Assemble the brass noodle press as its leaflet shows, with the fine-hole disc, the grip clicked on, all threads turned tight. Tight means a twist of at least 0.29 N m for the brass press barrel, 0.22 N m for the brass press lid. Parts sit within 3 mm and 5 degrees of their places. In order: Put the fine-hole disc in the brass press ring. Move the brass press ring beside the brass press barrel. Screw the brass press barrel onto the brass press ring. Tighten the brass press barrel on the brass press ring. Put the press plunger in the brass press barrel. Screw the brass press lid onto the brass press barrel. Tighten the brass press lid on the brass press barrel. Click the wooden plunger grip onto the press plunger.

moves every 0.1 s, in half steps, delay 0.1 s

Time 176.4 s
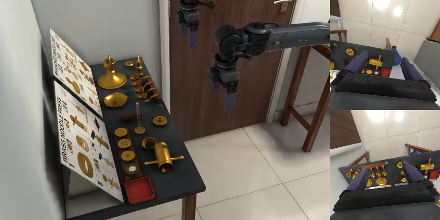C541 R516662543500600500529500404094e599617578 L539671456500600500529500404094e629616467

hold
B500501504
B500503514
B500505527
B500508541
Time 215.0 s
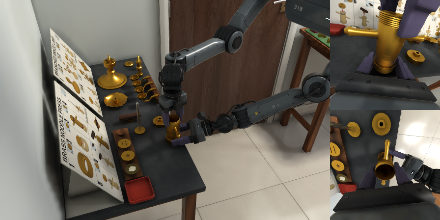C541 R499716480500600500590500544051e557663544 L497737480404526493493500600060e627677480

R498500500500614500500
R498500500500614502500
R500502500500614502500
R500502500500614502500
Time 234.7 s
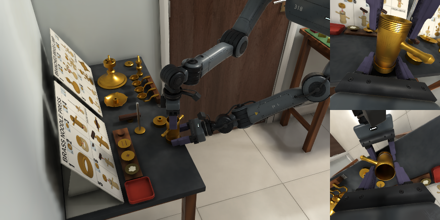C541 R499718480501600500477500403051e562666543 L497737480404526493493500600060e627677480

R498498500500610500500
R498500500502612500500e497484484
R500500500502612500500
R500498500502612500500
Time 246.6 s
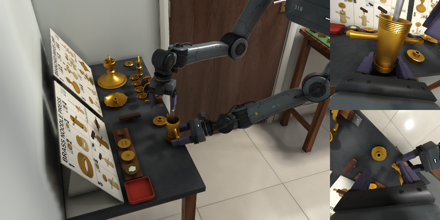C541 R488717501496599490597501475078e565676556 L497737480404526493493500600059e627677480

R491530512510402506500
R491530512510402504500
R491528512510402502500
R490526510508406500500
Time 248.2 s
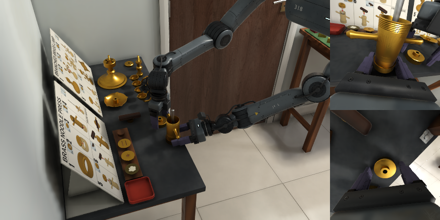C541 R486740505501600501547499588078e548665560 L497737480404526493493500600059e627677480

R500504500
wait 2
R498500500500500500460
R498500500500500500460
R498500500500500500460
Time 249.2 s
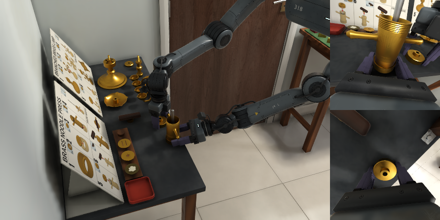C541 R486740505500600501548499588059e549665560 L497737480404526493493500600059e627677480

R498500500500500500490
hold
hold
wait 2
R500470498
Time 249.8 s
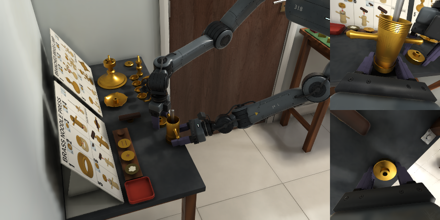C541 R486740506500600501548499588059e549665560 L497737480404526493493500600059e627677480

R500436498
R496406498
R496388498500498498500
R498382494500486498500
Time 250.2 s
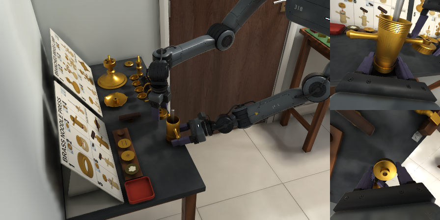C541 R486722505500600500547500588059e552666556 L497737480404526493493500600059e627677480

R501390488500470500500
R507414482502452500500
R513434475502440500500e514482457
R516450465500428500500e523496469
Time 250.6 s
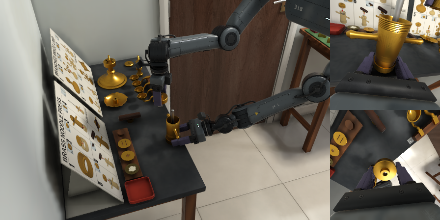C541 R487705503500600500522500598059e554662547 L497737480404526493493500600059e627677480

R526464449500412500500e519496473
R533478434500402502500e513488473
R537488426500400502500e505476474
R535494430500408500500e497470474
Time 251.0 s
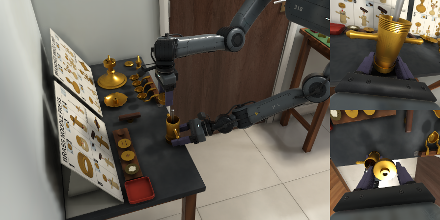C541 R495698489499600500448499585059e558659540 L497737480404526493493500600059e627677480

R528500445500426500500
R516502463500450500500
R507500484500476500500
hold
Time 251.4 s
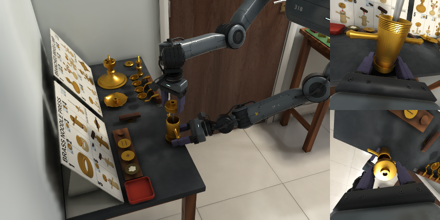C541 R499699480499600501419499558059e556655537 L497737480404526493493500600059e627677480

hold
R500502500
R498506498498502500500
R498508500
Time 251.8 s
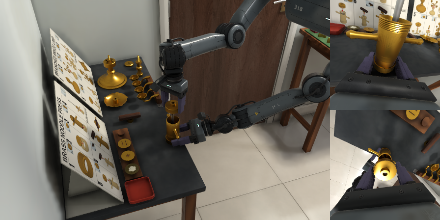C541 R499699480499600500419499558059e556655537 L497737480404526493493500600059e627677480

R498510500
R498518500
R498528500
R500544500
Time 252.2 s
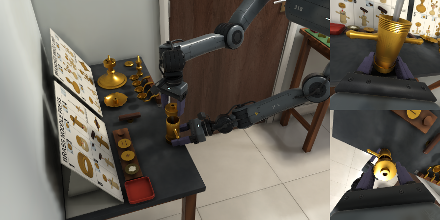C541 R499703480499600500419499559059e555655538 L497737480404526493493500600059e627677480

R498552500
R498542500
R498526500
R498518498
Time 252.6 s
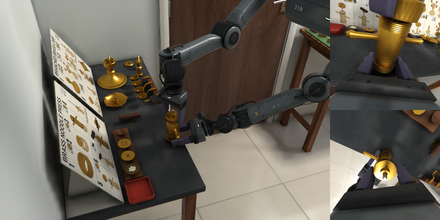C541 R499713480499600500419499558059e553657543 L497737480404526493493500600059e627677480

R498514500
R498506500
R500504500
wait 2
R500504500500548500500
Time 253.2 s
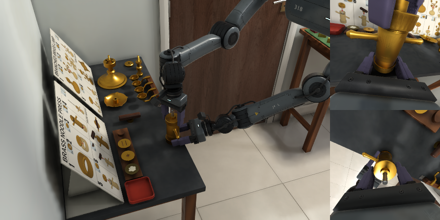C541 R499715480499600500419499558059e552657544 L497737480404526493493500600059e627677480

R500504500498598500500
R500504500498618500500
R500504500498620500500
R500504500498620500500
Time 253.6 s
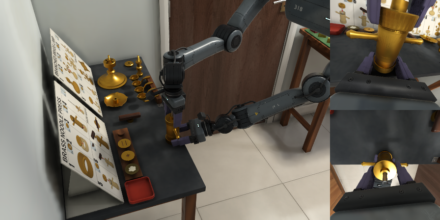C541 R499715480499600500475499597059e557663544 L497737480404526493493500600059e627677480

R500504500498618500500
R500504500496620502500
R500504500496620502500
R500504500496620502500
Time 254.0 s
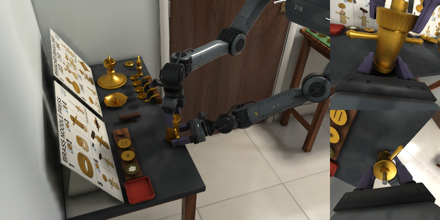C541 R499715480499600501550500586059e560666545 L497737480404526493493500600059e627677480

R500504500498618502500
R498504500498620502500
R498504500498620502500
R498504502498620502500
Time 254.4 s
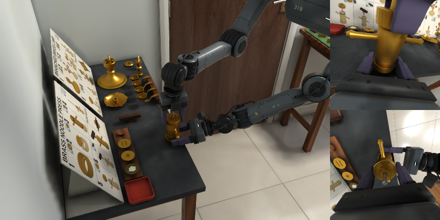C541 R499715480499600501599501514059e562667545 L497737480404526493493500600059e627677480

R500504502498620502500
R500504502498620502500
R500504500500618502500e497484484
R500504500500620500500
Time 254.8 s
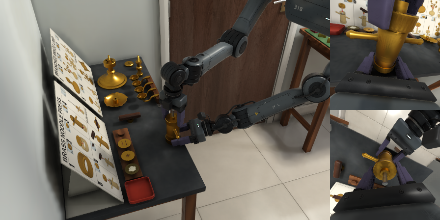C541 R499715480499600500565501424059e562665543 L497737480404526493493500600059e627677480

R500504502500620500500
R500504502500618500500
R500504502500618500500
R500504500500620500500
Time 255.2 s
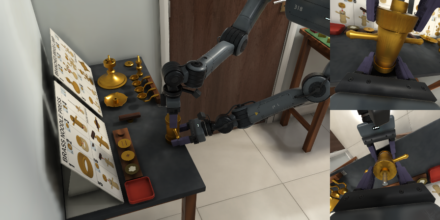C541 R499715480500600500493500400059e561661539 L497737480404526493493500600059e627677480

R500504500500620500500
R500504500498620500500
R502504500498620502500
R502504500498618502500e503484486
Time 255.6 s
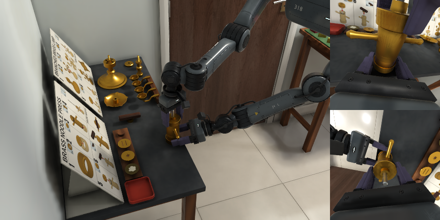C541 R499715480500600500417500444059e561653532 L497737480404526493493500600059e627677480

R500504500498618500500e502500498
R500504500498618500500e502506502
R500504500500610502510e502510504
R500504500500570502500
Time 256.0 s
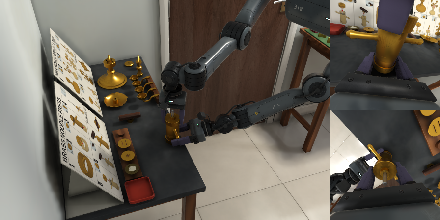C541 R499715480500600500405500530059e561651530 L497737480404526493493500600059e627677480

hold
hold
R500500498500492500500
R500498498500450500500
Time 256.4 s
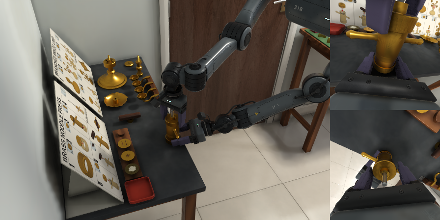C541 R499716481499600500418499557069e561652530 L497737480404526493493500600059e627677479

R500498500500406500500e501536528
R498500500500386500500
R500502500502382500500
R500500500500382500500
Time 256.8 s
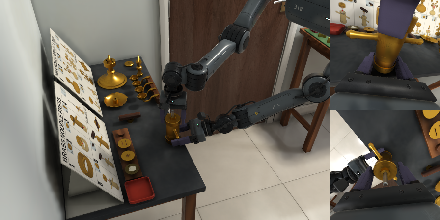C541 R499716480499600500400499502069e561657535 L497737480404526493493500600059e627677480

R500500500500382498500
R498500500502384500500
R498498498500384500500
R498500500500384498500
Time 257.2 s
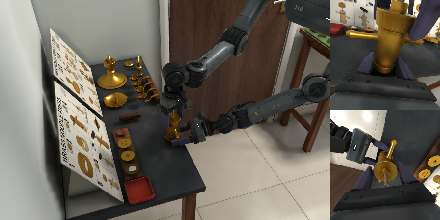C541 R499716480499600501437500423069e562663541 L497737480404526493493500600059e627677480

R498500500500384500500
R498500500500384500500
R498500500502382500500
R498498500502384500500
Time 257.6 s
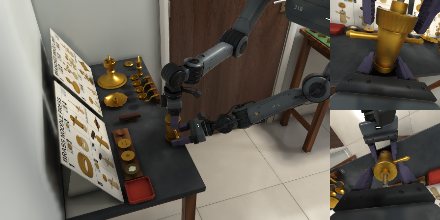C541 R499716480499600501521501402069e562667544 L497737480404526493493500600059e627677480

R500500500502384498500
R498500500500384498500
R498500500500384500500
R500500500500382500500
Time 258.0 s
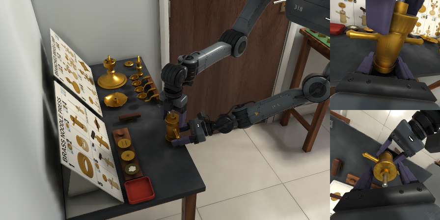C541 R499716480499600501589501455069e562667545 L497737480404526493493500600059e627677480

R500500500502382500500
R498498498502384500500
R498498498502384500500
R498498500502384498500
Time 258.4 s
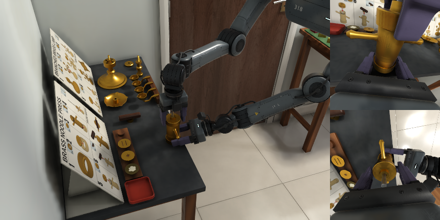C541 R499716480498600500591502542069e559665545 L497737480404526493493500600059e627677480

R498500500502384498500
R498500498500384500500
R500500500500382500500
R500498500502384500500
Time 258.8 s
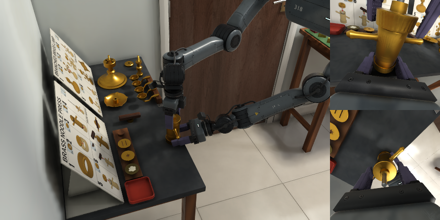C541 R499716480498600500513501599069e552658544 L497737480404526493493500600059e627677480

R498498498502384498500
R498498500502384498500
R498498502500392498460
R500500500500432500460
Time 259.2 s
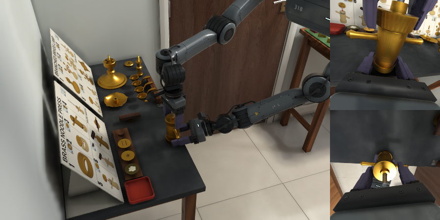C541 R499716480499600500432499573069e545648544 L497737480404526493493500600059e627677480

R500500500500476500460
R500500498
hold
R498498498500502500460
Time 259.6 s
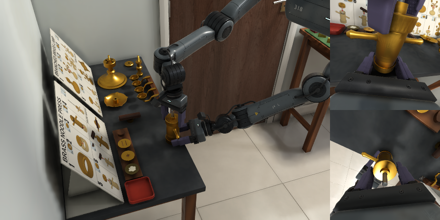C541 R499716480499600500418500558060e545647544 L497737480404526493493500600059e627677480

R498498498500502500490
R498498498500500500490
R498498500500500500490
hold
hold
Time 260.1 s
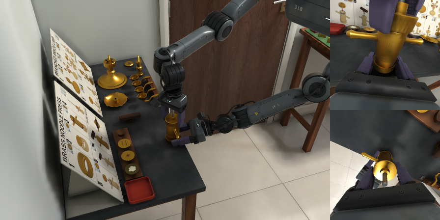C541 R499716480500600500419500558059e545647544 L497737480404526493493500600059e627677480

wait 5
R498496498
hold
hold
R498496498500550502500e512520501
R498498498498600502500
R498500500498616502500
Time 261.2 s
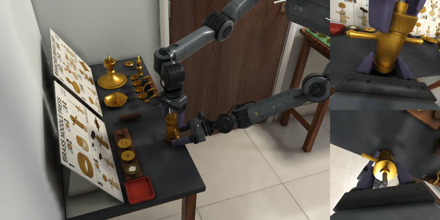C541 R499716480499600500428500570059e546648543 L497737480404526493493499600059e627677480

R498498500498618500500
R496498500498618502500
R498498500498616502500
R498498500498616502500
